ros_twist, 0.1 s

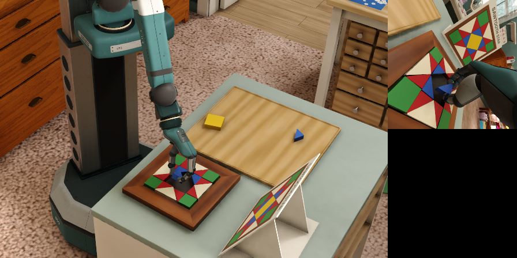R 655 -87 58, 13 -35 -93, 95 31 2, 23, tips 16 28 124, 24 67 125, 6 65 125. Base. Camera 1789 -756 1352, -64 41 -65, 51 86 4

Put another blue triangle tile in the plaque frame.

twist: {linear: {x: 0.000, y: 0.000, z: -0.056}, angular: {x: 0.00, y: 0.00, z: 0.00}}
gripper: {position: 0.008}
thumb: {thumb_x: 0.004, thumb_y: -0.013, thumb_z: 0.004}
index: {index_x: 0.000, index_y: 0.000, index_z: 0.000}
middle: {middle_x: 0.000, middle_y: 0.000, middle_z: 0.000}
cmd_vel: {linear: {x: 0.000, y: 0.000}, angular: {z: 0.00}}
